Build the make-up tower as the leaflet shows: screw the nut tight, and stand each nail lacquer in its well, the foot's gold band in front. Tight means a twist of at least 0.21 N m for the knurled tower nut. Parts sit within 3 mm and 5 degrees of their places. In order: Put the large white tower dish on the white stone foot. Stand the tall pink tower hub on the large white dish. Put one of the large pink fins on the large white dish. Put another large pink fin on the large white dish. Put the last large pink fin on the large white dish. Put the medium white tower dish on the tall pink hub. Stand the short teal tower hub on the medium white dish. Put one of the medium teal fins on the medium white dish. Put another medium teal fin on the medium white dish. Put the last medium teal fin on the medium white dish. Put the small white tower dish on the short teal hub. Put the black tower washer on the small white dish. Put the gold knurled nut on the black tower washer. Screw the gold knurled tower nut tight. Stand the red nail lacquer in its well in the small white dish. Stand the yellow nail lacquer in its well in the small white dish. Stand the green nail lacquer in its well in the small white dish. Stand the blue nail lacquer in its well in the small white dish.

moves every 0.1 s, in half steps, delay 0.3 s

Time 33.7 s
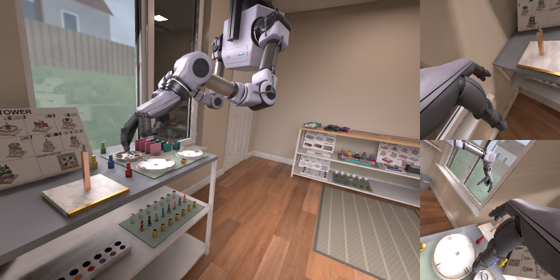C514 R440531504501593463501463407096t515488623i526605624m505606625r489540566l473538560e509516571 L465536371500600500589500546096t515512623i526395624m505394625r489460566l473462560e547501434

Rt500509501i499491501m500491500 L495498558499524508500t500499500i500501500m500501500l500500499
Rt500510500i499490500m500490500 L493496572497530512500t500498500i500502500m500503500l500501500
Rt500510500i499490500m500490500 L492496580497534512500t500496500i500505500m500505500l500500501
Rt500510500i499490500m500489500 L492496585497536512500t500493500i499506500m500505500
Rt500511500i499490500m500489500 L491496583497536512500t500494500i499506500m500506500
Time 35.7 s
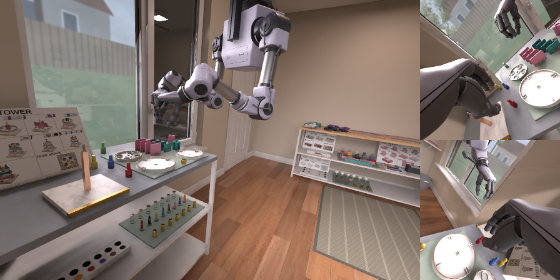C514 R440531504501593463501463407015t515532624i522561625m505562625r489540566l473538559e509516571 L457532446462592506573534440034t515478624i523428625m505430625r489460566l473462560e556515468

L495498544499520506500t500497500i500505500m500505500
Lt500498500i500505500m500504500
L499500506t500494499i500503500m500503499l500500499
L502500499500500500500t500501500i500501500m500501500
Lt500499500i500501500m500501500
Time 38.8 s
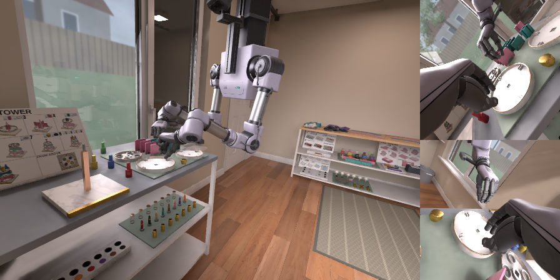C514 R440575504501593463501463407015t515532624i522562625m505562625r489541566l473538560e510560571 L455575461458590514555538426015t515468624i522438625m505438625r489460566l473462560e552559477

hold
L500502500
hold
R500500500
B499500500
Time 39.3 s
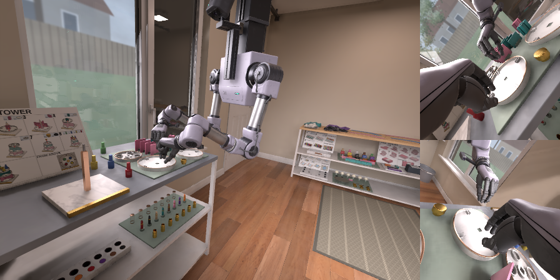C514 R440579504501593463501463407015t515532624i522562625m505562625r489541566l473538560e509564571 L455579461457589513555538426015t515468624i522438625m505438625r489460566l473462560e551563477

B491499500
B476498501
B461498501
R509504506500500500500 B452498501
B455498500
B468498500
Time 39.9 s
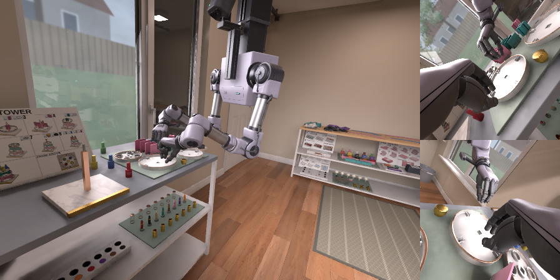C514 R444578506500593462501462407015t515532624i522562625m505562625r489541566l473538560e516564575 L459578463457589513555538426015t515468624i522438625m505438625r489460566l473462560e558563481

B485499500
hold
hold
hold
hold
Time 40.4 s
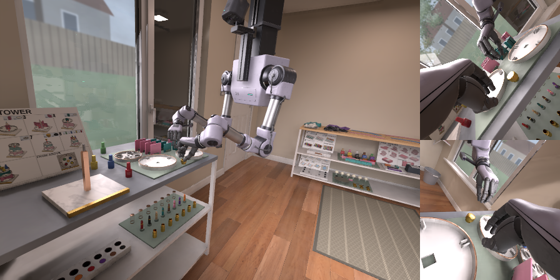C514 R460579515500593462501462407015t515532624i522562625m505562625r489541566l473538560e529564582 L475579472457590513556538426015t515468624i522438625m505438625r489460566l473462560e571563489

hold
hold
hold
R485500496500506500500 L478500496
R467500492500514500500 L455500493
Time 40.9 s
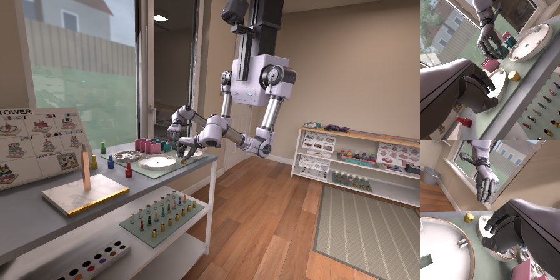C514 R459579515500593462501462407015t515532624i522562625m505562625r489541566l473538560e528564582 L474579472457590513556538426015t515468624i522438625m505438625r489460566l473462560e570563488

R448500486500522500500 L430498489
R441500484500524500500 L421498486
R449500485500522500500 L429498487
R463498490500516500500 L447498492
R482500496501510502500 L475500496
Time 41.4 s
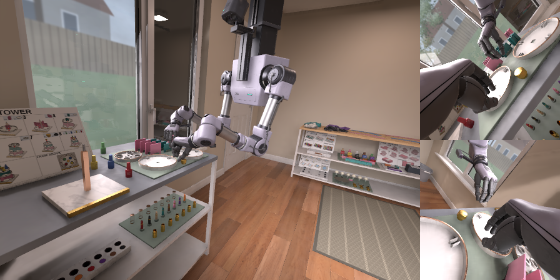C514 R452579513497593463491462408015t515532624i522562625m505562625r489541566l473538560e525563579 L464579470458589514556538426015t515468624i522438625m505438625r489460566l473462560e559560486

L492502499
hold
R500500500
hold
hold
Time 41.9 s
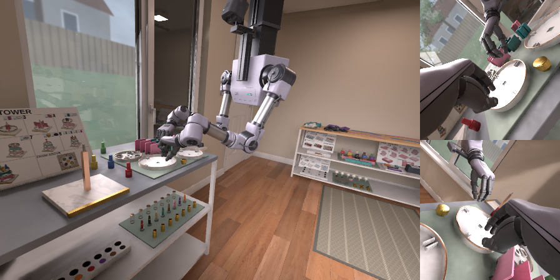C514 R445579511493593464482463409015t515532624i522562625m505562625r489541566l473538560e524563576 L455579468458590514556538426015t515468624i522438625m505438625r489460566l473462560e552558485

R500514500 L503514500
R500528500 L503528500
R500536500499498498500 L503538500
R500534500 L500534500
R498532501 L500530500
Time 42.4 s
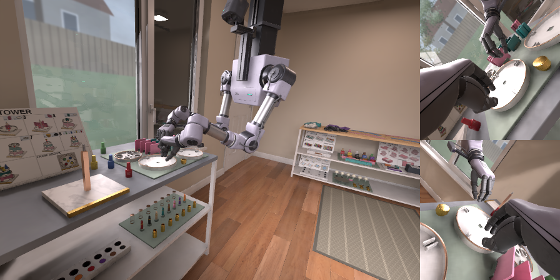C514 R445581511492593464482463409015t515532624i522562625m505562625r489541566l473538560e524563577 L455581468457590513556538426015t515468624i522438625m505438625r489460566l473462560e553558485

R500530500 L500528500
R502526499 L502528499
R502522499 L500524500
R500514500 L500514500
hold
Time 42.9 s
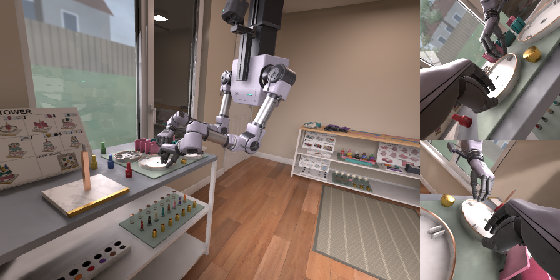C514 R445589511493593463483462409015t515532624i522562625m505562625r489541566l473538560e524563579 L455589468457590513556538426015t515468624i522438625m505438625r489460566l473462560e554559484

Lt500502500
Rt499500500i500498500m500498500 Lt500499500i500502500m500501500
Rt499503500i500495500m500495500 Lt500496500i500505500m500505500
R500502500m500495500 Lt500497500
Rt500503501i499494500m500495500 Lt500497500i500505500m500505500
Rt500503501i499495500m500495500 Lt500497500i500505500m500505500
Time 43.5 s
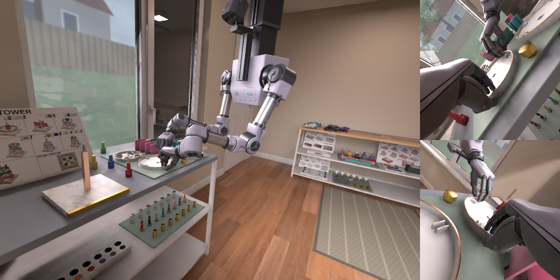C514 R445591511493593463482462409013t515533624i522561625m505561625r489541566l473538560e524563579 L455591468457590513556537426012t515466624i522439625m505439625r489460566l473462560e554559484

Rt500504500i499494500m500495500 Li499505500m500505500
Rt500505500i500497500m500499500 Lt500497501i500505500m500500499
Rt500502499i500497499m500498499 Lt500496499i500503499m500503498
Rt501512495i499492496m500493496r500500499l500500498 Lt502485494i499508496m500509496r500500497l500500498
Rt503523490i499487494m500488493r500500497 Lt503475487i499514493m500514493
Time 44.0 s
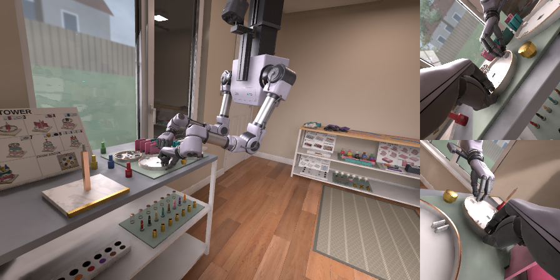C514 R445591511493593463482462409001t515538625i521554626m505554626r489541566l473538560e524563579 L455591468457589513556538426001t515462624i521446626m505445626r489460566l473462560e554559484

Rt504530485i499484492m500485491l500500497 Lt504473486i499515493m500515492r500500497l500500497
Rt504528486r500500497 Lt504473487i499516493m500516492r500500497
Ri499484493r500500497l500500498 Lr500500497l500500498
Rl500500498 Lr500500497l500500498
Rt505526487r500500497l500500498 Lr500500497l500500498
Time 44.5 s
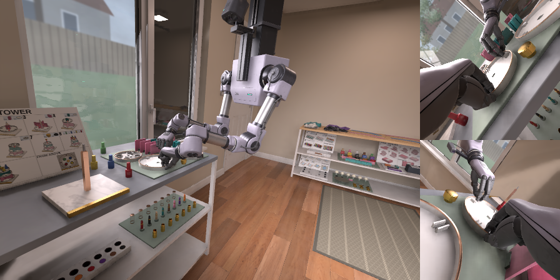C514 R445591511493593463482463409000t514541623i521553625m505553625r489541563l473538557e524563579 L455591468458590513556537426000t515459623i521448625m505446625r489460563l473462557e554559484

hold
Ri499483492r500501497l500501498 Lr500499498l500499498
hold
R497498500 L499500498
Rr500501498l500501498 Lm500515491r500499498l500499498
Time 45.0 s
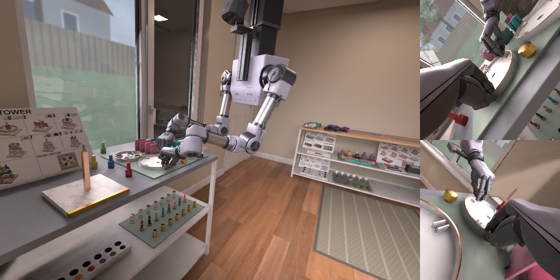C514 R445591511493593463483463409000t515542623i521553625m505553625r488541558l473538554e524563579 L455591468457590513556537426000t514459623i521448625m505446625r488459558l473462554e554559484

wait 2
L500500500
R500490500 L500488500
R500470500 L499468498
R494450495 L492450496
R482436489 L481438487
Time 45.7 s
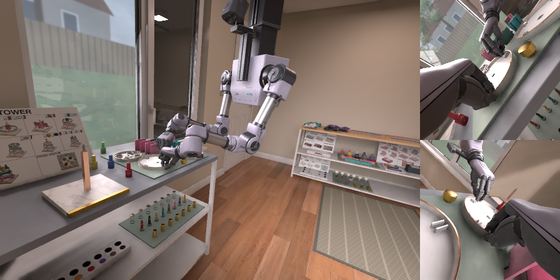C514 R444591511493593463483463409000t515542623i521553625m505553625r488542556l472540551e524563579 L455591468458590513556537426000t514459623i521448625m505446625r488458556l472461551e554559484

R469432481 L469432481
R461428474 L461428474
R460432472 L459432471
R460432472498502501500 L458432469
R457434472 L457434472
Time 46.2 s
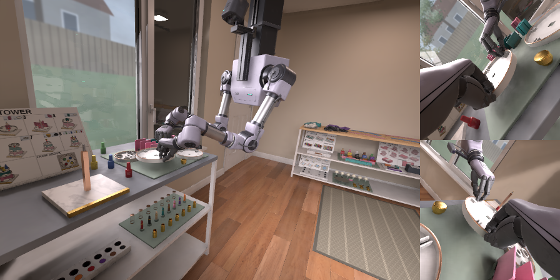C514 R440577508493593463482463409000t515541623i521553625m505553625r488542556l472540551e517561573 L451577466457590513556537426000t514459623i521448625m505446625r488458556l472461551e547556481

R457432472 L457434472
R457430472 L456432470500502500500
R457432472 L456432470
R459434471500502500500 L456432470t506473487r500499500l500499499
R460434472 L458434473
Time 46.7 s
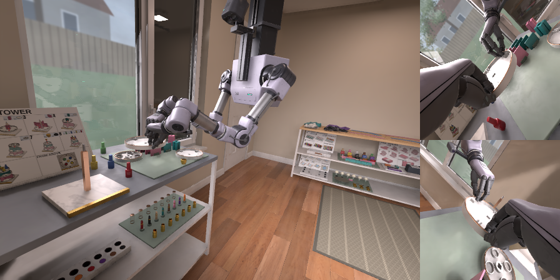C514 R430560501493593463482462409000t515541623i521553625m505553625r488542556l472540551e503555564 L440560458458590514556537426000t514459623i521448625m505446625r488458556l472461551e535546472

R465440476 L462438475
R469450481 L470452480
R481468487 L481468487
hold
L499496498
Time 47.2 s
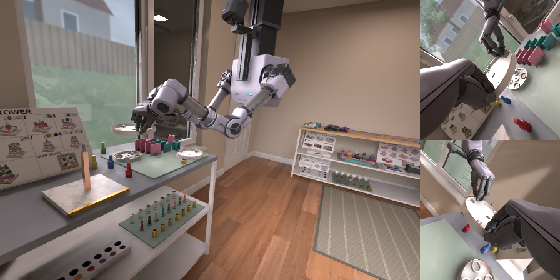C514 R420544494493593463481462409000t515541623i521553625m505553625r488542556l472540551e491546557 L429544451458590514555537425000t515459623i521448625m505446625r488457556l472460550e524534464

R501500502
hold
B502502500
B508509500
B517519500
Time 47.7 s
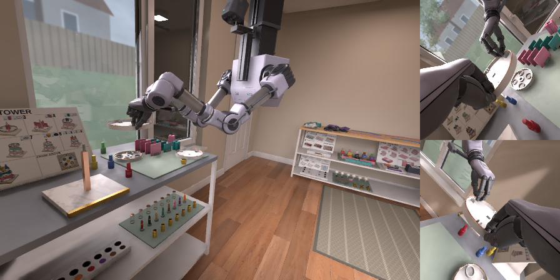C514 R418541493493593463481462409000t515542623i521553625m505553625r488542556l472540551e489544556 L428541450458590514555537425000t515459623i521448625m505446625r488457556l472460550e523532463

B526529500
B534538500
B539544500
B542548499
B544551499
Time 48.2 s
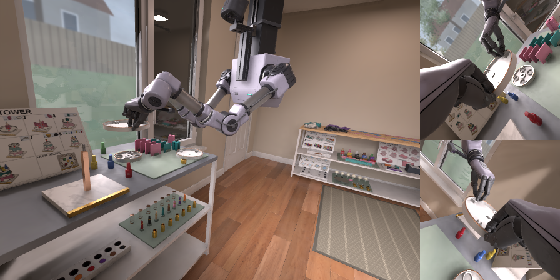C514 R415541482493593463481462409000t515542623i521553625m505553625r488542556l472540551e486545542 L425541439458590514555537425000t515459623i521448625m505446625r488457556l472460550e519532449

B544551500
B541548500
B537542500
B531534500
B524527500
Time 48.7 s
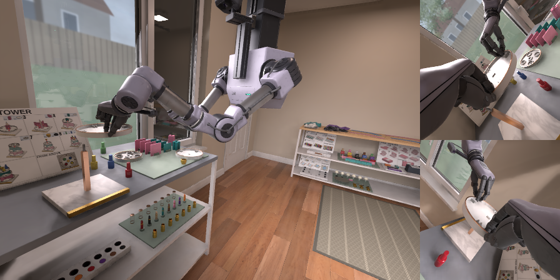C514 R407541449493593463481462409000t515542623i521553625m505553625r488542556l472540551e478545509 L417541406458590514555537425000t515459623i521448625m505446625r488457556l472460550e511532417

B515518500
B506508500
R502502506
hold
hold
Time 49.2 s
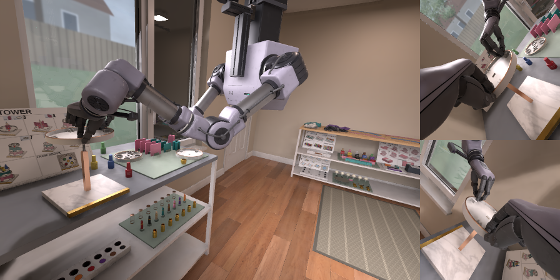C514 R402541429493593463481462409000t515542623i521553625m505553625r488542556l472540551e474544493 L412540387458590514555537425000t515459623i521448625m505446625r488457556l472460550e507532401

hold
hold
hold
R500512503500500503500 L501512502500500503500
R501526504498500504500 L501526504498500504500
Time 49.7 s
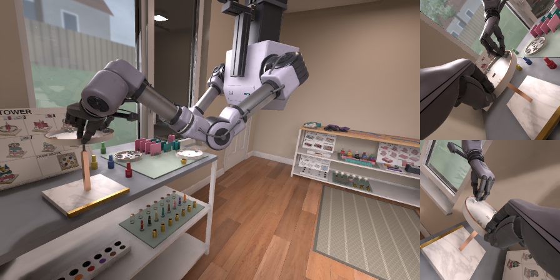C514 R402541430493593463481462409000t515542623i521553625m505553625r488542556l472540551e474544494 L412541388458590514555537425000t515459623i521448625m505446625r488457556l472460550e507532401

R502536506498500504500 L502536506498498504500
R502536506 L502534506
R500532503 L501530502
R500530500498500501500 L500530500
R500526500 L500526500
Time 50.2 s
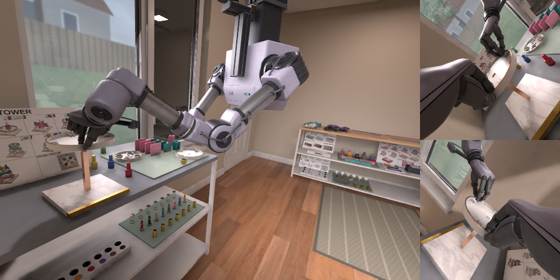C514 R403547431491592462482461410000t515542623i521553625m505553625r488542556l472540551e477547496 L412547389456589513554538425000t515459623i521448625m505446625r488457556l472460550e509535403

R500522500 L500522500
R500518500 L500518500
R499518498 L499518498
R500528500t505526488i499482492r500501500l500501499 L500528500
R500538500 L500540500
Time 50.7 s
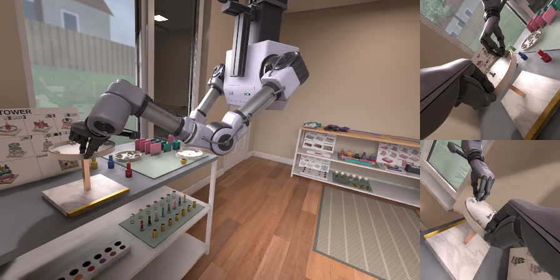C514 R403554431490592462482461410000t515542623i521553625m505553625r488542556l472540551e479549498 L412553389456589513554538425000t515459623i521448625m505446625r488457556l472460550e511537403

R500548500 L500548500
R500554500 L500554500
R500556500 L500556500
R500558500 L502558499
R500556500 L502554499
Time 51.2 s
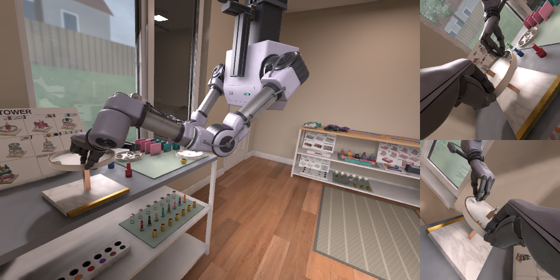C514 R402564431490592462482461410000t515541624i521552625m505553625r488543556l472540551e481551499 L412564389456589513554538425000t515459623i521448625m505446625r488457556l472460550e512539404

R500556500 L500556500
R502556499 L499556498
R500556500 L499556498
R500552500 L502552499
R500546500 L502546499
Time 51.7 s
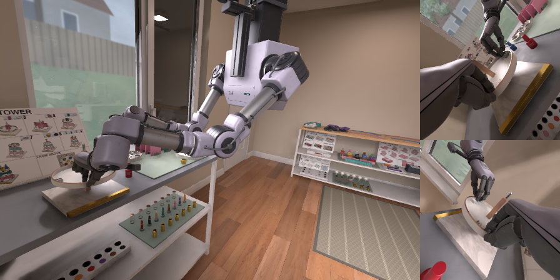C514 R403579431490592462482461410000t515541624i521552625m505553625r488543556l472540551e483553502 L412579389456589513554538425000t515459623i521448625m505446625r488457556l472460550e513539403

R500536500 L502536499
R500524500 L499522498
L499510498
R502504499
hold
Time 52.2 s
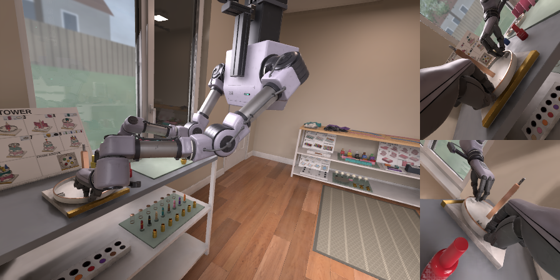C514 R402589431490592462482461410000t515541624i521552625m505553625r488543556l472540551e483553503 L412589389456589513554538425000t515459623i521448625m505446625r488457556l472460550e512537402

hold
Rt503514495i499491496m500493496 Lt503486495i499508497m500508496
Rt500499500i500499500m500499500 Lt500501500i500501500m500501500
Ri500501500m500501500 Li500499500m500499500
hold
Rt500499500i500500499m500501500 Lt500500499i500499499m500500499
Ri500501500m500501500 Lt500501500m500499500
Rt500495500i500505499m500505499 Lt500505500i500495500m500495500
Rt500491500i501511500m500507499r500498504l500499504 Lt500509501i501491500m500493500r500502505l500501504
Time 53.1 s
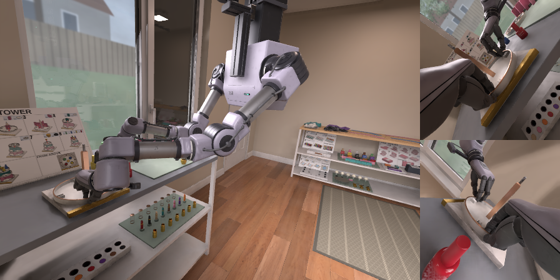C514 R402590431490592462482460410000t515539624i521554626m505555625r488543556l472540551e483553503 L412590389456589513554538425001t515461623i521446625m505444626r488457556l472460550e512537402

Rt500489501i501507500m500505500r500499505 Lt500510501m500495499r500501505
Rt500489501r500499505l500499504 Lt500511502i500496500m500498500r500501505l500501504
Rt500489502i500499500r500499505l500499504 Lt500511502r500501505l500501504
Rt500489502r500499505l500499504 Lr500501505l500501504
R502504503t500489502r500499504l500499504 L504504499t500511502m500501500l500501504
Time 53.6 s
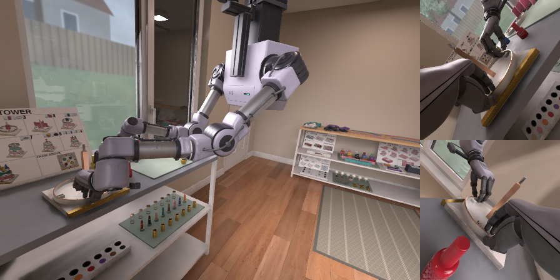C514 R402589431490592461482460410012t515535623i522563625m505562625r488542560l472539555e483553503 L412589389456589513554538425013t515465623i522437625m505438625r488459561l473461554e512537402

Rt500489503r500499502l500499502
Rt500489503 Lt499511502
R504496509502500499500t500497501i500499499m500499499 L509494499500500500500
R507478517503500498500t499496501i500501500m500501500 L514476495500498500500t499511503
R512468541504498495500t499494501i500504500m500504500 L530462490501488502500t500505501
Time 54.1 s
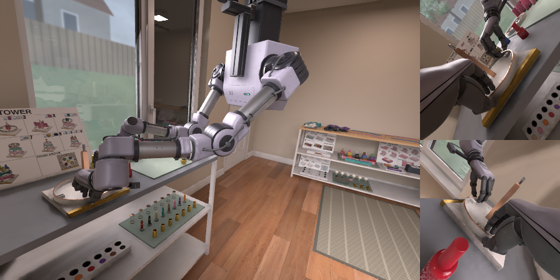C514 R402589431490592461482460410014t516533623i522562625m505562625r489540566l473538559e483553503 L412589389455589513554538425014t516467623i522437625m505438625r489460566l473462560e512537402

R513470572506496491500t499497501 L555458480505476504500t500494500
R519480600508494487500t500498500i500504500m500504500 L580464474506468505500t500491499
R526486610509494486500t500498499i500504500m500505500 L587468474509464506500
R524484611509496486500t500499499m500503500 L589462470508462507500
R522484608509496486500t500496500i500505500m500505500 L585462470508464507500
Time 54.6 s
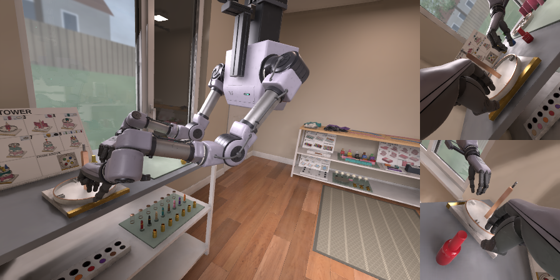C514 R405583444496594465482465408024t515526625i522566625m505565625r489540566l473538559e484556512 L422581385452588508563541434019t515472625i522438625m505438625r489460566l473462560e526550406

R522484608508494484500t500497500i500503500m500502500 L585464470508466507500
R522484612510494483500t500495500i500505500m500505500 L586464469509464506500
R523484610511494485500t500497500i500502500m500502500 L586464469509464506500
R522484605509494486500t500495500i500505500m500505500 L585462470508464507500
R519486590508496487500t500497500i500502500m500502500 L584462469506464505500
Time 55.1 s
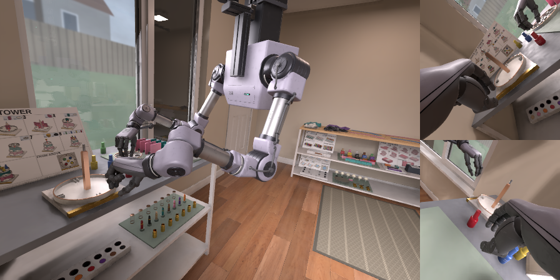C514 R412579473509596473482475405034t515522624i523572625m505572625r489540566l473538559e482556540 L444571377447585497578548460016t515469625i522438625m505438625r489460566l473462560e554561408

R515490571505496489500t500495500i500505500m500505500 L580464471506464505500
R509494543502498493500t500495500i500505500m500505500 L572470473506468505500
R504498519 L558476478504474505500
R501500504502500499500 L538484485502482503500
L515492494
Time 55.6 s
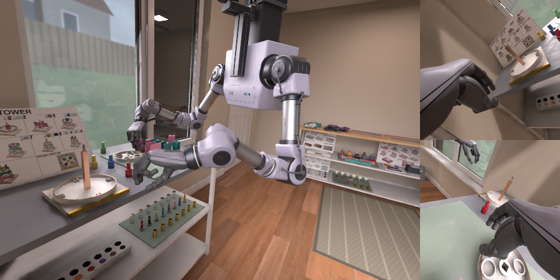C514 R417576494519596479484482403047t515516624i523578625m505578625r489540566l473538559e480547564 L465562369445583486584554489016t515469625i522438625m505438625r489460566l473462560e579561407

hold
hold
hold
hold
hold
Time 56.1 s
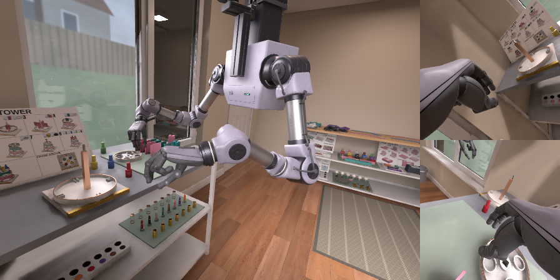C514 R417576495520596480484483403051t515514624i524580625m505580625r489540566l473538559e480547564 L470560367445582483584555496016t515469625i522438625m505438625r489460566l473462560e584560407

R500502500 L501500502
R501502502
hold
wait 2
R500498500
R500492500e500492500 L502494499e502492499
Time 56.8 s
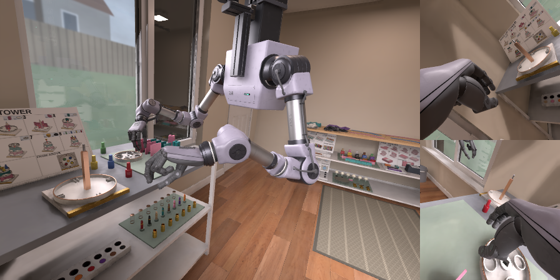C514 R417576495520596480484483403051t515514624i524580625m505580625r489540566l473538559e480547565 L470560367445582483584555496016t515469625i522438625m505438625r489460566l473462560e585560408

R500480500e500480500 L500480500e502478499
R499464498e500464500 L500464500e502464499
R499452498e498456501 L500452500e499458498
R500444500e496452505 L500444500e498454494
R500450500e498454504 L500450500e498456497
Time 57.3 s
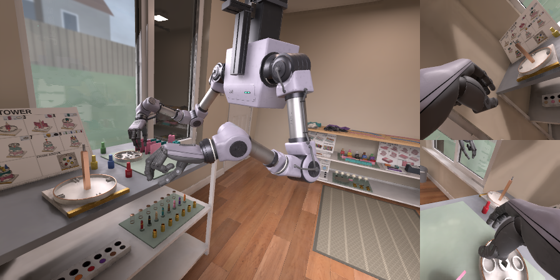C514 R417572495519596480484483403051t515514624i524580625m505580625r489540566l473538559e480543565 L470556367445582483584555496016t515469625i522438625m505438625r489460566l473462560e585556407

R500456500e500456500 L500456500e500456500
R500458500e500456500 L500456500e500456500
R500456500e500456500 L500456500e500456500
R500456500e500456500 L500456500e500456500
R500460500e502458499 L500460500e501458502
